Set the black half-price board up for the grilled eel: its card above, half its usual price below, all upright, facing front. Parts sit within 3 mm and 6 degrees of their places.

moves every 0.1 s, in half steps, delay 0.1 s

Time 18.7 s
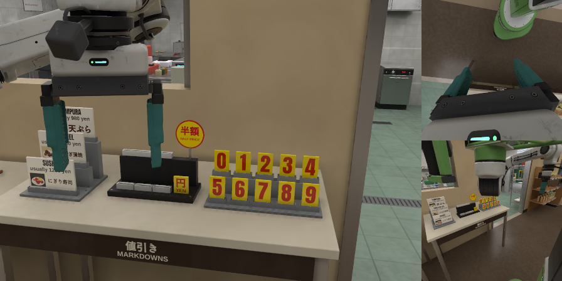C517 R473539355500600500401500485094e468494440

hold
E506504
E517512
E525518
E522515
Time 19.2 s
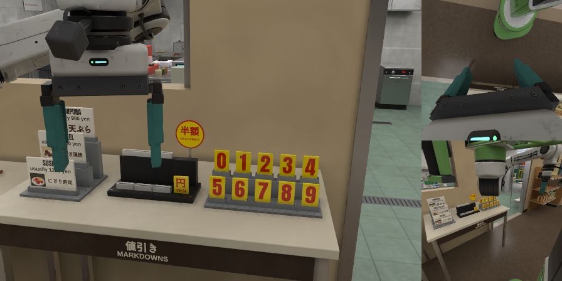C517 R473539355500600500401500485094e468494440

hold
hold
hold
hold
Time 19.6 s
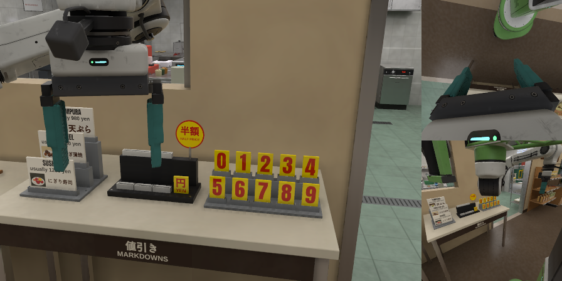C517 R473539355500600500401500485094e468494440

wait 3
B504495497
B510486491
B518475484
B525466478
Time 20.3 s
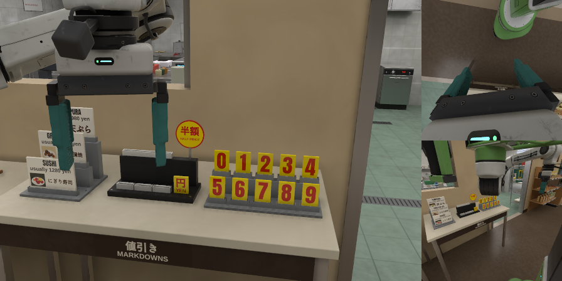C517 R476539356500600500401500487094e471494441

R501500502 B530459473
B533454470
B535451468
B535450468
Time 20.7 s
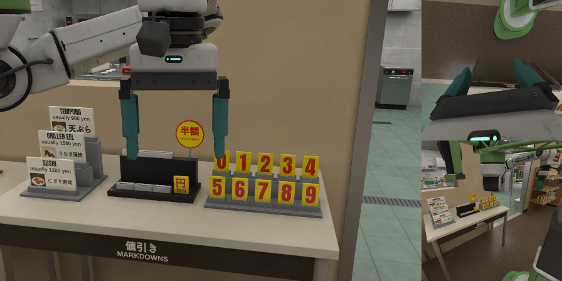C517 R494539365500600500400500494094e497494450

B533452469
B530457472
B526465477
B520474483
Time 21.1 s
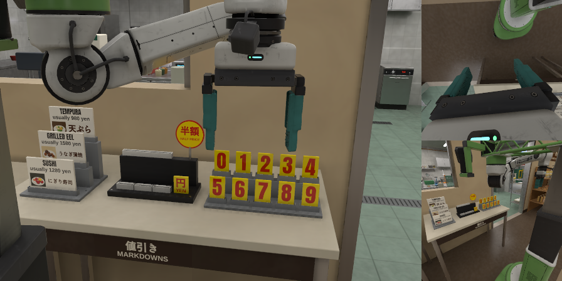C517 R517539373500600500400500504094e527494457

B512483489
hold
hold
hold
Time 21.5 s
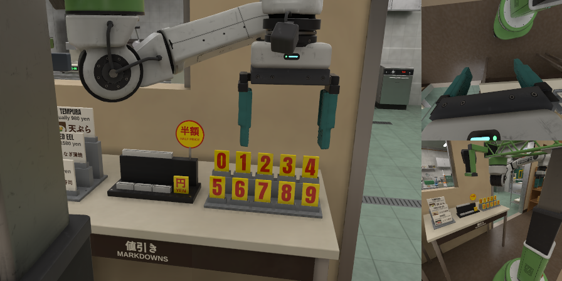C517 R526539376500600500400500507094e539494460

hold
hold
hold
R512502517500500500460
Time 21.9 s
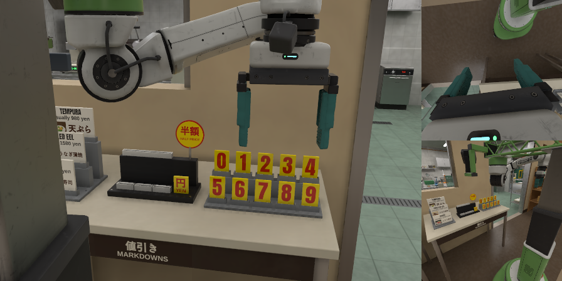C517 R526539376500600500400500507094e539494460

R526506537500500500460
R543512561500500500460
R552514579500498500460e467498587
R550516593500492500460e456494598
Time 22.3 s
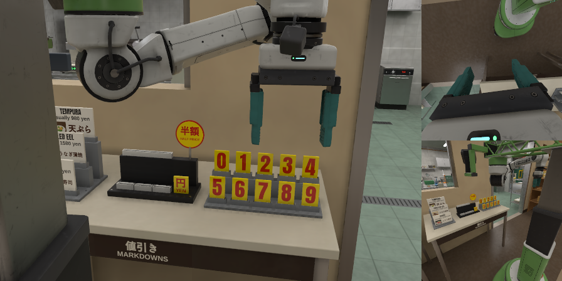C517 R531540383500600500400500507081e538497467

R547516601500486500460
R543516602500482500500
R537516603500480500500
R529516607501480498500
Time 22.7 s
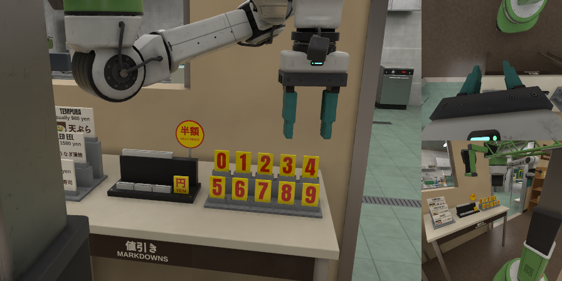C517 R541544404500600499400500498045e528499488

R523516607501482498500e431504581
R517516609502482501500e422490576
R511516610502482501500
R504516609500482500500
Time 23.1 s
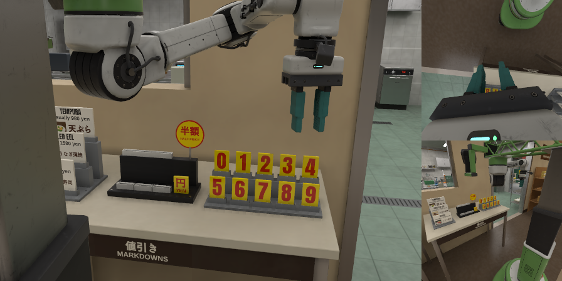C517 R546547427500600500401500485032e513500505

R498518610501482498500
R491518612501482498500
R485516609500482500500
R479516607500482500500
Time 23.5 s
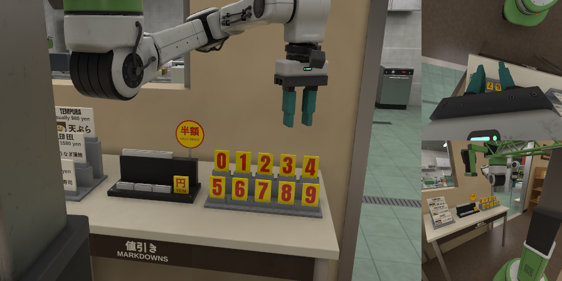C517 R546551450500600500404500472032e496505519

R475516606502482501500
R468516606502482501500e398492530
R461516605502482501500e392486525
R456516601501480498500
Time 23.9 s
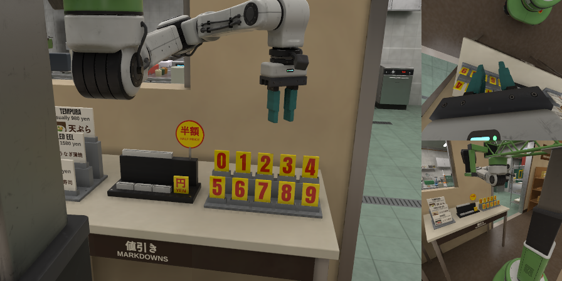C517 R541555473500600499409499459032e475508527

R453516598501480498500
R449516597500482500500
R443516595502482501500
R440516593502482501500
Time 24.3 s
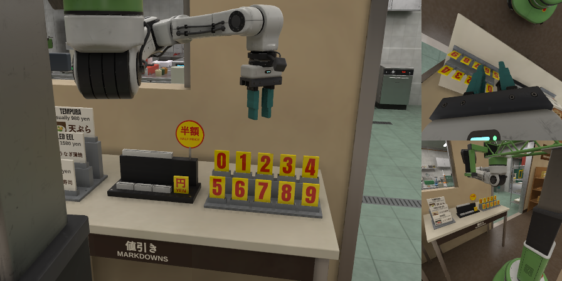C517 R531558495500600499415500447032e453510531

R435516589500482500500
R432514586500482500500
R427514583502482501500
R424516580502482501500
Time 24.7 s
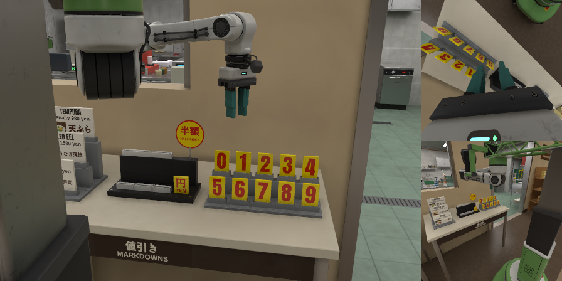C517 R517562514500600499423500436032e433514529

R421516577500482500500
R416514574500482500500
R415514570502482501500
R411514567502482501500e430522466
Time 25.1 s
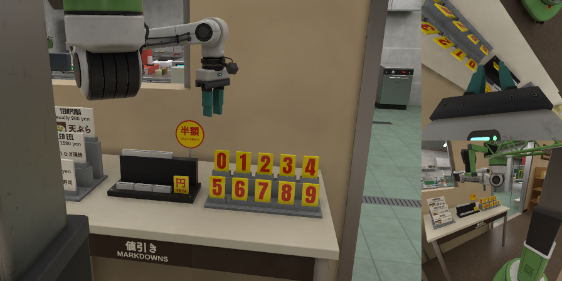C517 R500565531500600499433500426032e415518523

R410514566502482501500
R408514562500482500500
R408514559500482500500e445536463
R404514554500482500500e451550462
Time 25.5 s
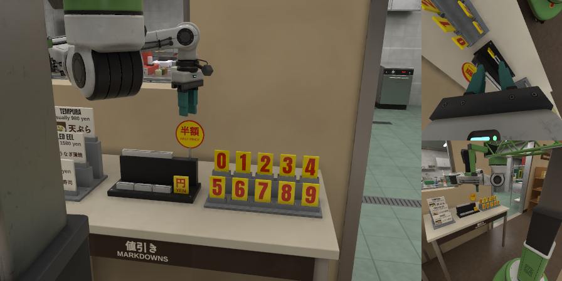C517 R481568545500600499443500418032e401522516

R403514552502482501500e459552464
R400512550502480501500e461536463
R399514544502480501500
R397512540502482501500
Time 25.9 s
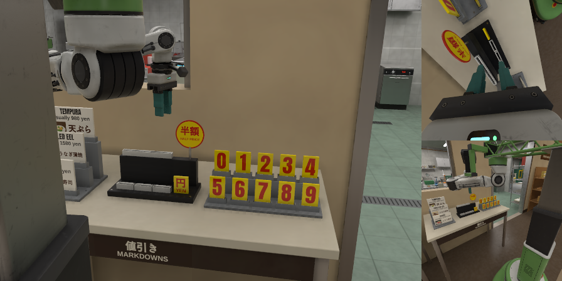C517 R460571556500600500455500411032e391531508

R396512539500482500500
R396512536500482500500
R394514532500482500500
R393514529502482501500e474508468
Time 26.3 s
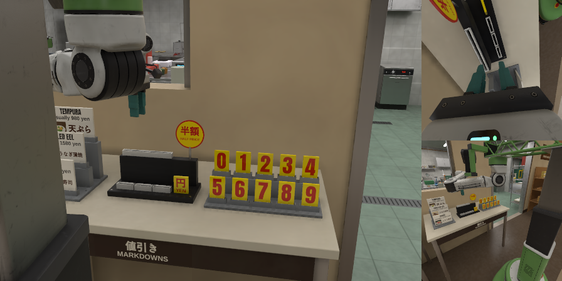C517 R438574564501600500467500405032e383532500

R390514527502482501500e477508471
R391512522500486500500e479502472
R391512519500488500500e482502475
R391516517
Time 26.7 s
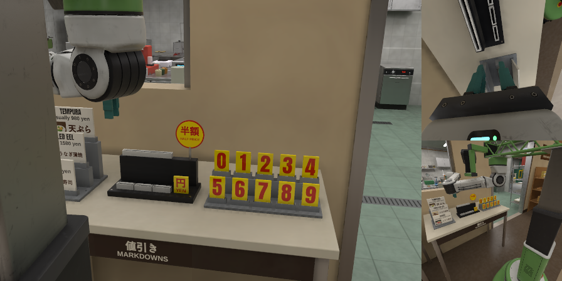C517 R415577570501600500479500402032e378533493

R391518514
R390518511
R393518508
R397524503
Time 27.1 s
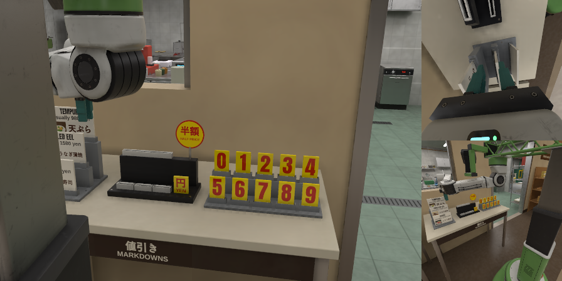C517 R392581573501600500482500402032e376533489

R405528500
R432528501
R460526501
R484516500
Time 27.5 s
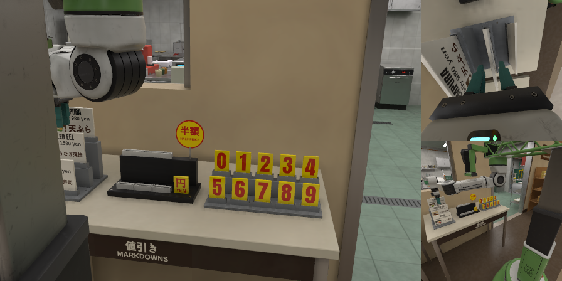C517 R372587574501600500482500402032e375534488

R496506499
hold
hold
hold
hold
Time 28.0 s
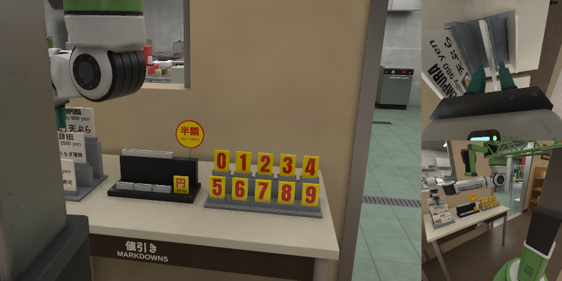C517 R370589574500600500482500402032e375535488

R503498500
hold
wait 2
R504500501
R507502504
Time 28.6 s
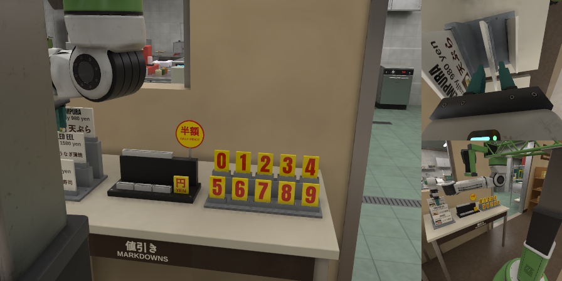C517 R370589574500600500482500402032e375535488

R506516502
R503534500
R500546500
R500546500
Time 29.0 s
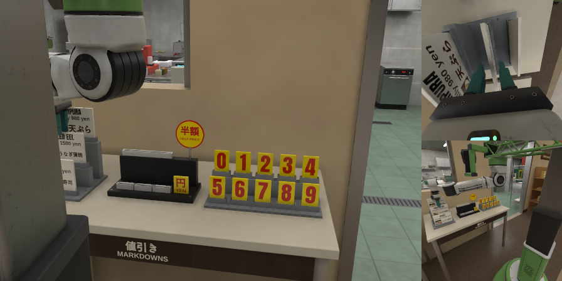C517 R371594574501600500482500402032e375536488

R500536500
R498524499
R500510500
hold
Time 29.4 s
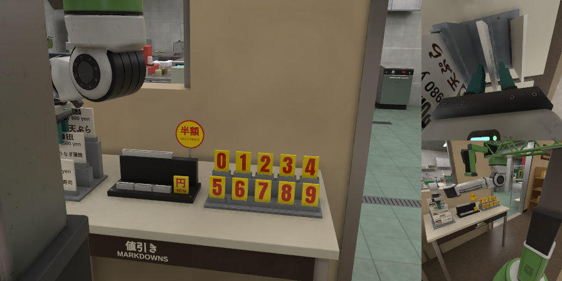C517 R371601574501600500482500402032e376540488

hold
R498498499502500501468
hold
hold
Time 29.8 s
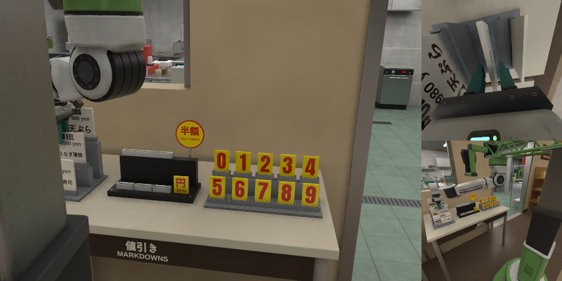C517 R371601574500600500482500402032e376540488

hold
hold
hold
hold
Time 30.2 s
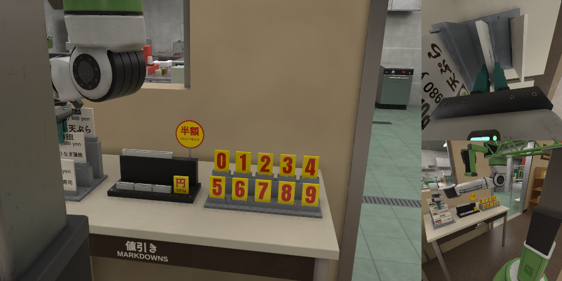C517 R371601574500600500482500402012e376541488

hold
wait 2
R501480498
R503458500
R504436501
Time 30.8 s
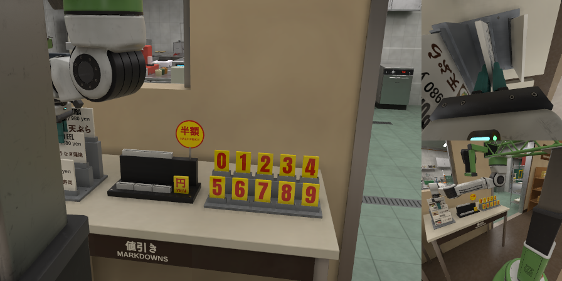C517 R371600574500600500482500402012e376540488

R514424501
R540424502e499474507
R567430500498500499500e505488512
R588444503e512500517
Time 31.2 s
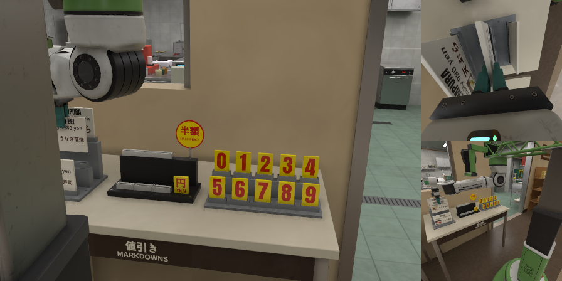C517 R375585574500600501482501402012e375533488

R597454505500500497500
R604464505498500496500
R606470504498500496500
R608476503499500494500
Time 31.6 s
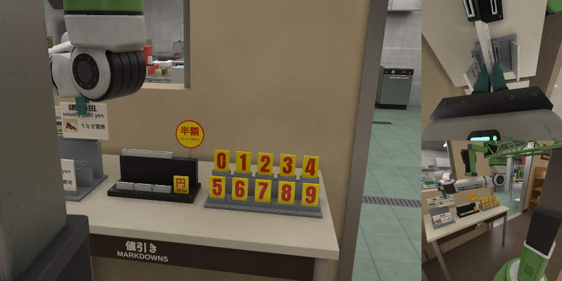C517 R395575575501600500482500402012e377532492

R608480503499500494500
R610486505499500494500
R611492503499500494500e535508539
R610500505499500494500e535504536
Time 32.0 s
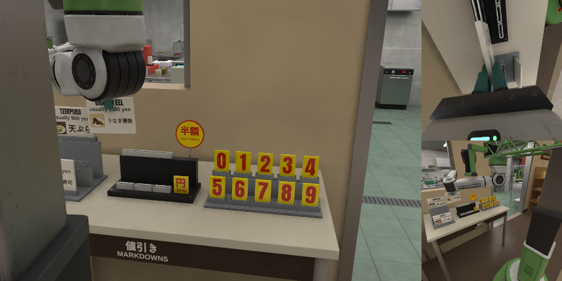C517 R421571576505600499482500402012e385532501

R606512504499500494500e533494535
R584528502498500496500e527494527
R561542501e522512518
R534546499e512522507
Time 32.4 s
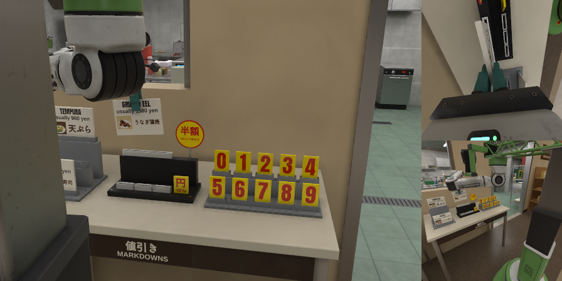C517 R440574577508600498482500402012e390531506

R513540500
R503522500
R500506500
hold
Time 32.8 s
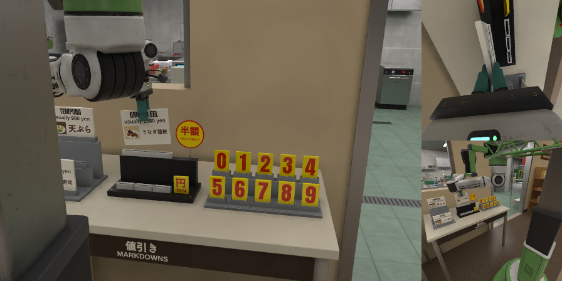C517 R444582577508600498482500402012e391535507

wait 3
R498498499
hold
R498500499
hold
hold
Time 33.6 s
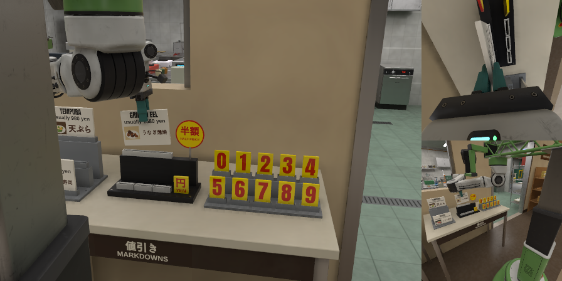C517 R444582577508600498482500402012e391535507

R498508499
R498518499501500498500
R500524500
R500522500
